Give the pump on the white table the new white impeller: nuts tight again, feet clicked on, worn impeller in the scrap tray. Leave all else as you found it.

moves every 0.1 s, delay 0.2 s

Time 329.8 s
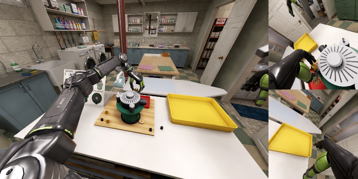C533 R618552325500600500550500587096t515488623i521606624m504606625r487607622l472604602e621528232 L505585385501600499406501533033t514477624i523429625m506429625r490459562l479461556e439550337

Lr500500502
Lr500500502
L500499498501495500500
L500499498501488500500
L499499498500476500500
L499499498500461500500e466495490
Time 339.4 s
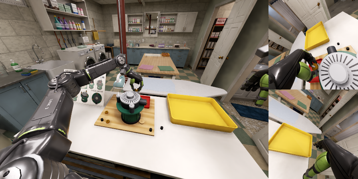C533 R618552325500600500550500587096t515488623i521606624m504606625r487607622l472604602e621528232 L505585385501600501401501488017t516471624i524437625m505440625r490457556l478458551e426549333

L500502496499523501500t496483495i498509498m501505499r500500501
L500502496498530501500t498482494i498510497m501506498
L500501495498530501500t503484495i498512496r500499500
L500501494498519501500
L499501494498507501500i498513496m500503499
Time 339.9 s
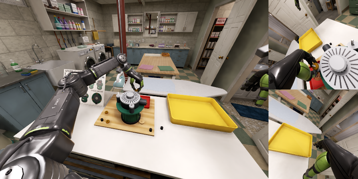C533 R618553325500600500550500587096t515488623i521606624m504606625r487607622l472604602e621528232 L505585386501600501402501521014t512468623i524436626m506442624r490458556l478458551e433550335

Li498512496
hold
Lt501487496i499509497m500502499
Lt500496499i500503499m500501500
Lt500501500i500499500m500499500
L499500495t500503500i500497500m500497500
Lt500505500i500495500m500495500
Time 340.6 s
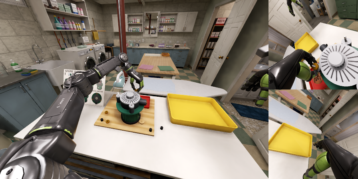C533 R618552325500600500550500587096t515488623i521606624m504606625r487607622l472604602e621528232 L505585385501600501405500532016t513470624i524436626m506441624r490457556l478458551e438550337

Lt501510500i500491500m501487500r500502503l501502502
Lt502507500i500494500m501486500r500501503l500501503
L500500498r500502506l500502506
Lm500498501r500501504
Lm500502501l500500502
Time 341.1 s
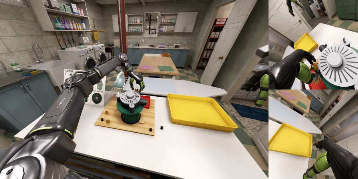C533 R618552325500600500550500587096t515488623i521606624m504606625r487607622l472604602e621528233 L505585385500600500405500532037t514479624i524427626m507426625r490458559l478459553e439550337

Lr500500502l501500502
Lr500500502
Lr500500502l500500502
Lr500500502l500500501
L500498499
L500493499r500501501
L499485498
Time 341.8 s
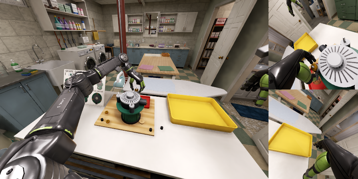C533 R618552325500600500550500587096t515488623i521606624m504606625r487607622l472604602e621528233 L505585385500600499405500532038t515480624i524427626m507427626r490459565l478460559e439550337

L494474496500498500500
L488465492500494500500e487483495
L476465485500489500500
L464471479500486500500
L455482476500485500500
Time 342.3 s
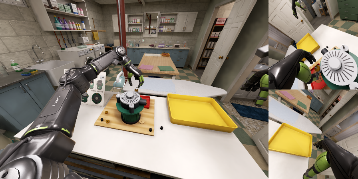C533 R618553325500600500550500587096t515488623i521606624m504606625r487607622l472604602e621528232 L501573383500600500404500527038t515480624i524427626m507427626r490460566l479461559e436546336

L453492474500485499500
L453504474500485499500
L455514475499485500500
L459523476499485500500
L464530478499485500500
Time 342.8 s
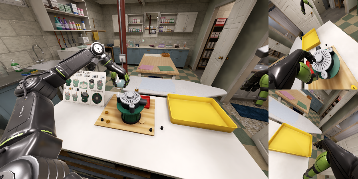C533 R618553325500600500550500587096t515488623i521606624m504606625r487607622l472604602e621528233 L477569370500600501400500498038t515480624i524427626m507427626r490460566l479461559e408547323

L468538480499485500500
L473542483500485500500
L478546486500485500500
L483549488500485500500
L487551491500485500500e488505476
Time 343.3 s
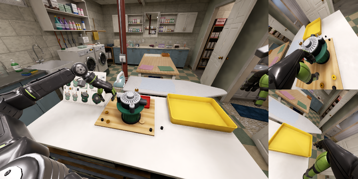C533 R618553326500600500550500587096t515488623i521606624m504606625r487607622l472604602e621528233 L459589360500600500405500469038t515480624i524427626m507427626r490460566l479461559e387555302

Re500502501 L490551493500485500500e492505483
L494547494500486500500e496503490
L497540496501488500500e499499496
L498530497500491501500
L500517498500495500500
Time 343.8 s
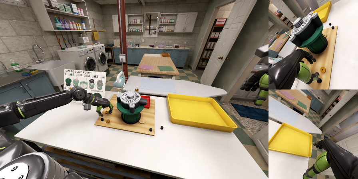C533 R618552326500600500550500587096t515488623i521606624m504606625r487607622l472604602e621528233 L453616357500600499417500444038t515480624i524427626m507427626r490460566l479461559e381558290

L501506499501498500500
L500501499
hold
hold
L502502498
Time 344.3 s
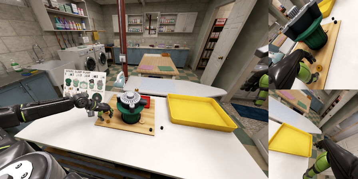C533 R618553326500600500550500587096t515488623i521606624m504606625r487607622l472604602e621528233 L452624357500600500421500438038t515480624i524427626m507427626r490460566l479461559e381557291

L503506497
L503512497
L502516498t500495501i500507500m500507500
L500514498t500489501i500513500m500513500
L500509499t500489501i500513500m500513500
L500505499t500492500i499507500m500506500
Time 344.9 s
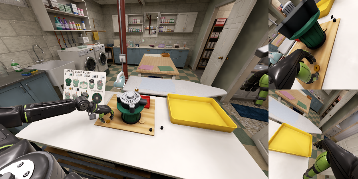C533 R618553326500600500550500587096t515488623i521606624m504606625r487607622l472604602e621528233 L453628356500600500421500438037t515479624i524427626m507427626r490460566l479461559e382558292

L500501498t500495498i499502499m500502498
Lt501487496i499505498m499505497r500499498l500500499
Lt502480492i498509496m499510495r500500497l501500497
Lt502478492i498510496m499511495r500500497
L500498499i498511496m499512495r500500497l501499498
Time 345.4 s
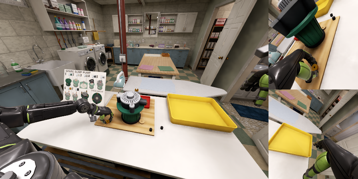C533 R618553326500600500550500587096t515488623i521606624m504606625r487607622l472604602e621528233 L453632357500600500421500438019t515472625i524438626m507437626r490460566l479461559e382558293

L500493499t502479493r500500497l500500498
L501487499r500500497l500500498
L501485499r500500497l500500498
L500486499
L500491499t501479493r500499498l500499498
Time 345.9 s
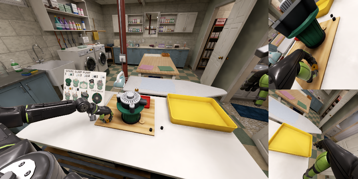C533 R618553326500600500550500587096t515488623i521606624m504606625r487607622l472604602e621528233 L453630356500600500421500438016t515470624i524439625m505438625r490460560l479460555e382558292

hold
L501498499
Lr499499498l500499498
hold
hold
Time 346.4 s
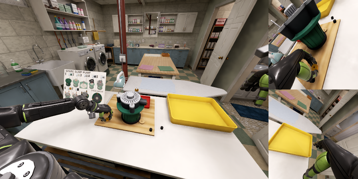C533 R618553326500600500550500587096t515488623i521606624m504606625r487607622l472604602e621528233 L453626356500600500422500438016t515470624i524439625m505438625r491459558l479459552e381557291

L501498499t501479493r500498499
hold
hold
hold
L501494499500495500500
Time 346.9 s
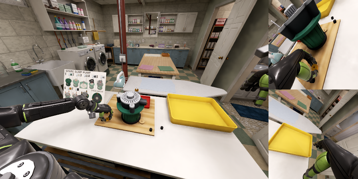C533 R618553326500600500550500587096t515488623i521606624m504606625r487607622l472604602e621528233 L454626356500600500421500438016t514470624i524439625m505438625r490457556l478458551e381557292

L501489499500490500500
L503481498500483500500
L505474497500475501500
L509468497500468501500
L513465498500464501500
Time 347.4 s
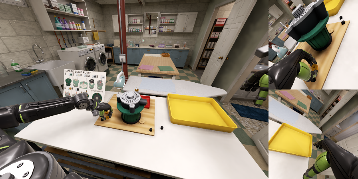C533 R618553326500600500550500587096t515488623i521606624m504606625r487607622l472604602e621528233 L454620356500600500436500424016t514470624i524439625m505438625r490457555l478458551e381557290

L516464498500463501500
L517465497500463501500
Re500500500 L519466496501462501500e531493547
L520467496501462501500e540486551
L521467496500462501500
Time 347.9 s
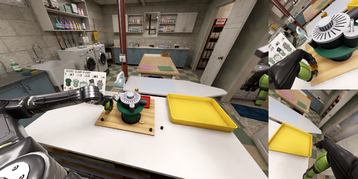C533 R618553326500600500550500587096t515488623i521606624m504606625r487607622l472604602e621528233 L462602355500600500498500400016t514470624i524439625m505438625r490457555l478458551e386557301

L523469494499463501500e554478546
L524472494499465501500e553463535
L524474494499466501500e550445521
L524474495500465501500e551438510
L526473494500463501500e555443503
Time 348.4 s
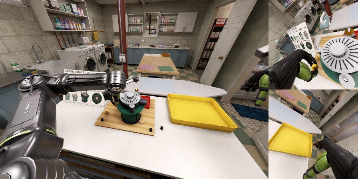C533 R618553326500600500550500587096t515488623i521606624m504606625r487607622l472604602e621528233 L474586353501600500562500422016t514470624i524439625m505438625r490457555l478458551e410545325

L529476494500462500500t500479493e557453499
L531480494500462500500e555463496
L530485495501466500500e553471493
L528491495501470500500e548476490
L521496495500477500500e538482490
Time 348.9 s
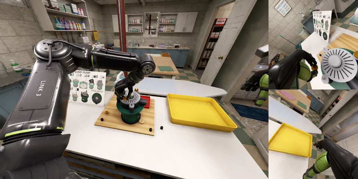C533 R618553326500600500550500587096t515488623i521606624m504606625r487607622l472604602e621528233 L490574350500600500598500480016t513470624i524440625m505438625r490457555l478458551e439517327

L513499496500485499500e525488492
L505500498500493499500e513495495
Le505499499
hold
hold
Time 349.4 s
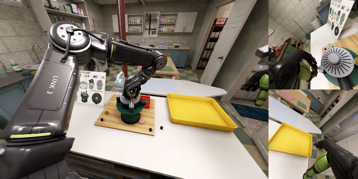C533 R618553325500600500550500587096t515488623i521606624m504606625r487607622l472604602e621528233 L498573348500600500599500512016t513470624i524440625m505437625r490457555l478458551e456508322

L499500499500500500500
Lt503479493
hold
hold
hold
hold
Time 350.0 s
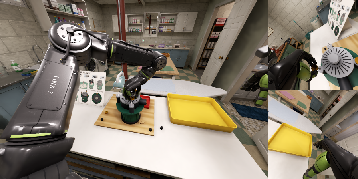C533 R618553325500600500550500587096t515488623i521606624m504606625r487607622l472604602e621528233 L498574348500600500599500511016t513470624i524440625m505438625r490457555l478458551e457508322

hold
hold
L498499500
hold
L498499499
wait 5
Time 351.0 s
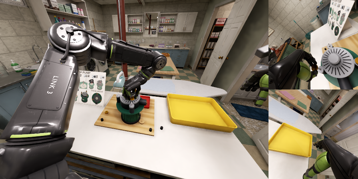C533 R618553325500600500550500587096t515488623i521606624m504606625r487607622l472604602e621528233 L498574348500600500599500511016t513470624i524440625m505438625r490457555l478458551e456508322

L498504499
L497508499
L497509499
L498507499
L498506499
L498505499
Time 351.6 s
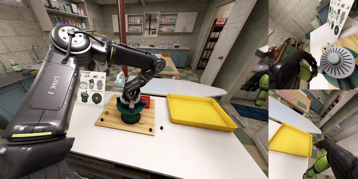C533 R618553325500600500550500587096t515488623i521606624m504606625r487607622l472604602e621528233 L497577348500600500599500511016t513470624i524440625m505438625r490457555l478458551e456509323

L499503499
hold
hold
hold
L499502499
L499506499
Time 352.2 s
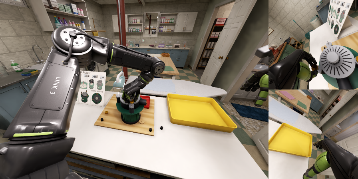C533 R618553325500600500550500587096t515488623i521606624m504606625r487607622l472604602e621528233 L497579348500600500599500511016t513470624i524440625m505438625r490457555l478458551e456510323

L498509499
L498510499
L499508499
L499505499500501499500
L499501499500507499500
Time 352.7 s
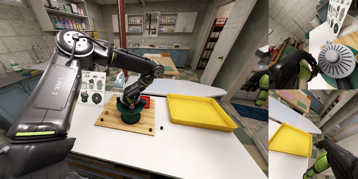C533 R618553325500600500550500587096t515488623i521606624m504606625r487607622l472604602e621528233 L497584348500600500599500511016t514470624i524440625m505438625r490457555l478458551e456511324

L498500498500516500500
L498501498499532500500e492494496
L499501499499547500500
L498501499500554500500
L498501498500555500500
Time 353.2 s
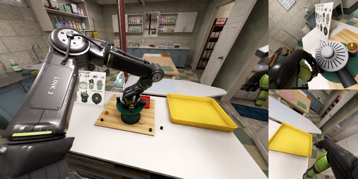C533 R618553325500600500550500587096t515488623i521606624m504606625r487607622l472604602e620528233 L497584349500600500597500476016t515471624i524440625m505439625r490457555l478458551e454510324

L498502498499555500500e456512501
L499502498499555500500e449522503
L499502497499555500500e444533502
L499502497499555500500
L498502497499553499500
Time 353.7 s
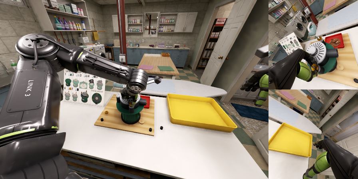C533 R618553326500600500550500587096t515488623i521606624m504606625r487607622l472604602e621528233 L498584349500600500529500404016t515470624i524440625m505438625r490457555l478458551e433514323

L499503497500552499500e453533488
L499503497500549499500
L499502498500546499500
L499503498499544499500
L499502498499543500500
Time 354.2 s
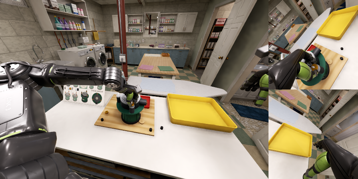C533 R618552326500600500550500587096t515488623i521606624m504606625r487607622l472604602e621528233 L498584349500600500445500417016t515470624i524439625m505438625r490457555l478458551e407531319

L499502499500543500500t500480493m501512495e498521505
L499503499500543499500e506523511
L499502499499544499500e513524516
L499502499499547500500
L499502500500551500500
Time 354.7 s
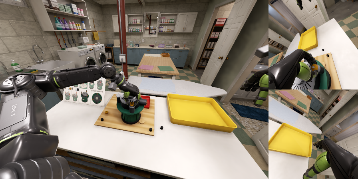C533 R618553326500600500550500587096t515488623i521606624m504606625r487607622l472604602e621528233 L498584349500600500401500483016t514471624i524440625m507438625r490457555l478458551e403542319

L500502500500547500500t500488497i499505499m499506498
L500502499499533500500t500499500i500501500m500501500
L500502499499515500500t500502500i500498500m500498500
L500502500500498500500t500503500i500496500m500496500
L499500500500480500500t500506500i500491500m500492500r500501502l500501501
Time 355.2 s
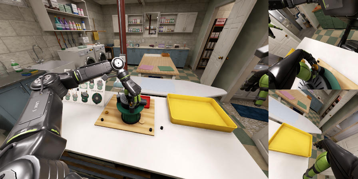C533 R618553326500600500550500587096t515488623i521606624m504606625r487607622l472604602e621528233 L497584348500600500421500562019t515473624i524440625m507438625r490457555l478458551e416547329

L499499498500462500500t500506500i500490500m500493500r500502504l500501504
L499499498500452500500t500506500i500493500r500503505l501502506
L499499498501452500500t501504500i500498500r500501506l500500504
L500499498501454500500t501499500l500500502e483496486
L501498499500455499500r500499503l500500502
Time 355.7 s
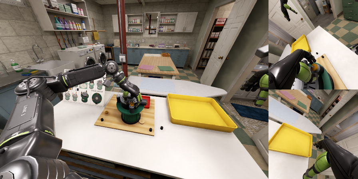C533 R618553325500600500550500587096t515488623i521606624m504606625r487607622l472604602e621528233 L497585348499600500402500517034t514479624i524429625m507430625r490459559l478460554e407548323

L501498499500456499500t500497500r500500502
L501499499500456500500r500500502
L500499499500456501500m499500500l500500501e513486508
L498499501500454501500r500501501
L499499500501450501500
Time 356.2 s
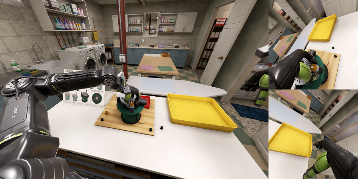C533 R618553326500600500550500587096t515488623i521606624m504606625r487607622l472604602e621528233 L498585348500600500427500431033t515477624i524429625m507429625r490459565l478460558e403545320

L499499500501446501500l501500501e544477521
L500499500501445501500
L500499499500445501500l501501501e553476516
L500499498500445501500e554465507
L499498499500445501500e553456497
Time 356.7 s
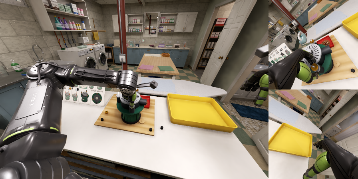C533 R618552326500600500550500587096t515488623i521606624m504606625r487607622l472604602e621528233 L498584349501600500516500401033t515477624i524430625m506429625r490460566l479460559e421534328

L498498499500445501500e549463493
L498498499500445501500e544474492
L499498500500446500500e538483493
L499497500501450500500t500493500i500506500m500507500e529491496
L499499498501464500500t500489500i500511500m500511500
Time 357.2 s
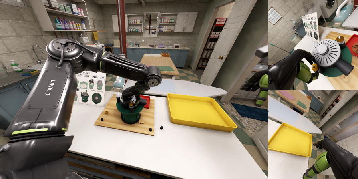C533 R618553326500600500550500587096t515488623i521606624m504606625r487607622l472604602e621528233 L497585348500600500589500454033t515477624i524430625m506429625r490460566l479461560e447516328

L499501497500480500500t500489500i500511500m500511500e512496497
L499500498499498500500t500496499i499500499m500500499
L499499498500515500500t501489496i499501498m500501498r500499498l500500498
L498500498500534500500t502481493i498505497m500505496r500500497
L498500499499548500500i499508498r500500497l501500497e481493495
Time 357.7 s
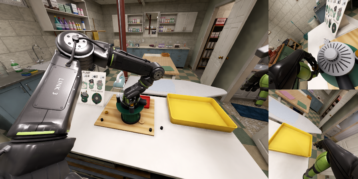C533 R618553325500600500550500587096t515488623i521606624m504606625r487607622l472604602e621528233 L498585348500600500600500503020t515471625i524436625m506436625r490460566l479461559e456512325

L498499499499554500500t501481494i499511497m500507498r500500497
L498499499500555500500t501482494r500500497l501499497
L499500500500555499500r500500497
L500500499499555499500r500500497l500500498e448520501
L500500499499554499500r500500497l500500498
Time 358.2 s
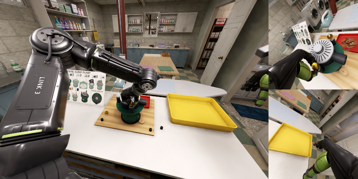C533 R618553325500600500550500587096t515488623i521606624m504606625r487607622l472604602e621528233 L497585348500600500563500423016t516468623i524436625m506438624r490460561l479460555e444510323

L501501498499554499500
L502501497500554499500e448530489
L502501497500552499500m500508497r499499499l500499499
L502501497500547499500
L502501496499543499500
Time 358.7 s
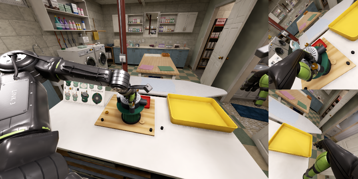C533 R618553326500600500550500587096t515488623i521606624m504606625r487607622l472604602e621528233 L498585348500600500476500403016t515468623i524436625m506437624r491460558l479460553e415524320

L503501496499542500500r500499499l500499499
L503501496499542500500e492521501
L502500496499542499500e498525506
L502500496498543499500t505481494r500498499e505524511
L502501496498545500500e515521517
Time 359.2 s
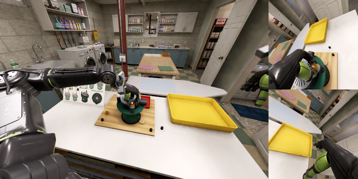C533 R618553325500600500550500587096t515488623i521606624m504606625r487607622l472604602e622528233 L498585348499600501408500460016t513469623i524437625m506438624r490459557l478458551e403537317

L502501495498547500500e522514520
L501500495498551500500
L501500495498547500500t502489497i499505499m500503499
L501500495498533500500t500499500i500501500m500501500
L501500495499518501500t500502500i500498500m500498500
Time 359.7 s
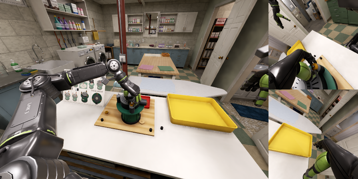C533 R618553325500600500550500587096t515488623i521606624m504606625r487607622l472604602e621528232 L497585349501600501411500545017t514470624i524437625m506439624r490457556l478458551e410546325

L500500495499508501500t500503500i500496500m500495500
Lt500504500i500493500m500492500r500501502l500501501
Lt501504500m500493501r500502504l501502503
Lt502504500r500501503l501502505
Lr500501506l500500504
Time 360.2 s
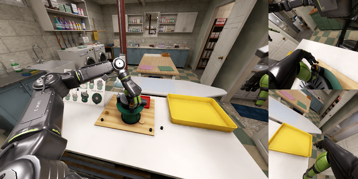C533 R618553325500600500550500587096t515488623i521606624m504606625r487607622l472604602e621528233 L497585348500600500425500566028t513475624i524432625m506432624r490458557l478459552e417547329

L500500499500499500500t502503500l500500503
L500500499500493500500r500500504
L499500499500485500500r500500502l500500502
L498500499500470500500r500500502l500500502e479496487
L499500498500455500500t501501501
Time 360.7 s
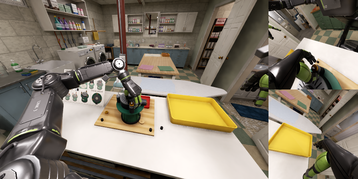C533 R618553325500600500550500587096t515488623i521606624m504606625r487607622l472604602e621528233 L498585348500600500420500560033t515478624i524430625m506430625r490459564l478460557e416547329

L499499497500451500500
L500498498500452499500t500499500l501501501
L501498499501455499500
L501499499501456500500t499498500
L501499498500456500500e501491499
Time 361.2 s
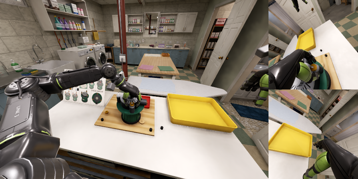C533 R618552326500600500550500587096t515488623i521606624m504606625r487607622l472604602e621528233 L498585348500600500402500482034t516479624i524430625m506430625r490459566l479461559e404546320

L500499498500456500500
L500498499501455500500
L499499501500452501500e528481516
L499500501500448501500m499499501
L499500501500445501500e548474520
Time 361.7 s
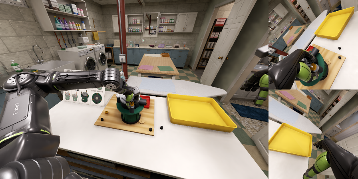C533 R618553326500600500550500587096t515488623i521606624m504606625r487607622l472604602e621528234 L498585348500600500440500420032t515477625i524430625m507430625r490459566l479461560e405541321

L499499499500446501500
L499499498500446501500i500499501e553477513
L499500498500445501500e554466503
L499499499500445501500m501499500e552461495
L498499499500445501500e547469492
